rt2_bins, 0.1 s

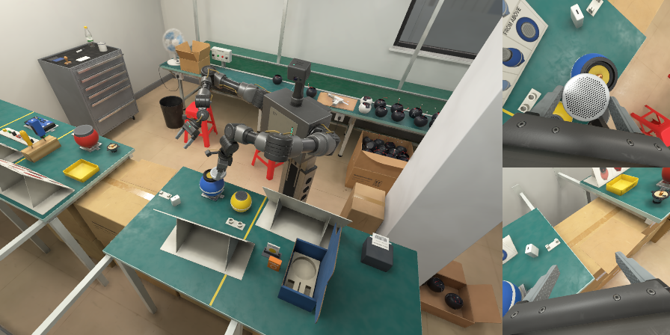R 566 -391 190, 76 0 -64, 0 -100 0, 104. L 529 -28 214, 17 -24 -96, -62 -78 8, 83. Base. Camera 1003 799 1140, -47 -56 -68, -80 60 5

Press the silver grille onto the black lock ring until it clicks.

0 128 128 128 128 128 128 15 128 121 125 131 125 127 86 128 128 128
